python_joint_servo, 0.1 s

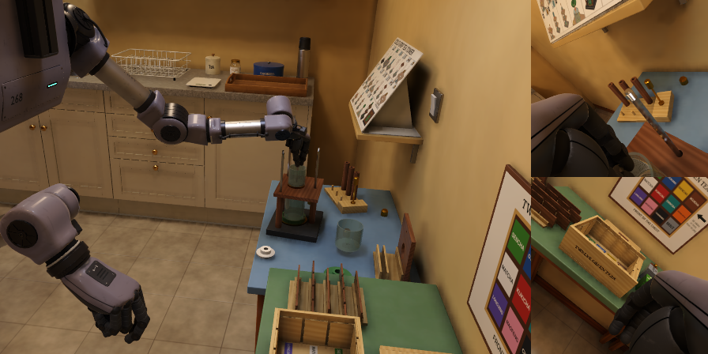R joints -20 3 139 0 -80 0, 346 -285 251, 2 -5 -100, 100 2 2, 24, tips 15 27 125, 22 66 125, 5 66 125, -11 40 66, -27 38 60. L joints 35 21 58 -13 -69 54, 608 553 243, 3 3 -100, -50 -86 -4, 2, tips 15 -37 124, 21 -51 125, 5 -56 125, -12 -43 56, -28 -40 51. Torso joints 631. Base. Camera 620 -837 792, -8 91 -40, 99 11 5
right.servo_j([-0.352, 0.060, 2.422, 0.007, -1.400, 0.006])
right.gripper.move(0.024)
right.move_thumb(0.015, 0.027, 0.125)
right.move_index(0.022, 0.066, 0.125)
right.move_middle(0.005, 0.066, 0.125)
right.move_ring(-0.011, 0.040, 0.066)
right.move_little(-0.027, 0.038, 0.060)
left.servo_j([0.602, 0.363, 1.021, -0.235, -1.208, 0.940])
left.gripper.move(0.002)
left.move_thumb(0.015, -0.037, 0.124)
left.move_index(0.021, -0.051, 0.125)
left.move_middle(0.005, -0.056, 0.125)
left.move_ring(-0.012, -0.043, 0.056)
left.move_little(-0.028, -0.040, 0.051)
torso.move(0.631)
base.move(0.000, 0.000, 0.000)

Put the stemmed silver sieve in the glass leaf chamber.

right.gripper.move(0.023)
right.move_thumb(0.015, 0.028, 0.124)
right.move_middle(0.005, 0.067, 0.125)
right.move_ring(-0.012, 0.040, 0.066)
right.move_little(-0.027, 0.038, 0.059)
left.servo_j([0.601, 0.364, 1.021, -0.236, -1.208, 0.941])
left.gripper.move(0.001)
left.move_thumb(0.015, -0.036, 0.124)
left.move_ring(-0.012, -0.044, 0.056)
left.move_little(-0.027, -0.040, 0.051)
